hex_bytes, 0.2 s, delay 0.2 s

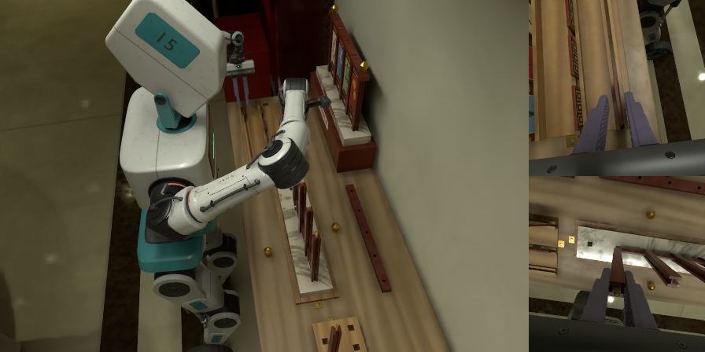R 41 976 904, 0 100 1, 15 1 -99, 20. L -155 1191 1430, 7 90 -43, -99 0 -15, 25. Base. Camera 2029, -4 76 65, 100 6 0

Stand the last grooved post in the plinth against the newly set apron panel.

7FF80581E800800800FFF7C880B867800800800CE5800800800
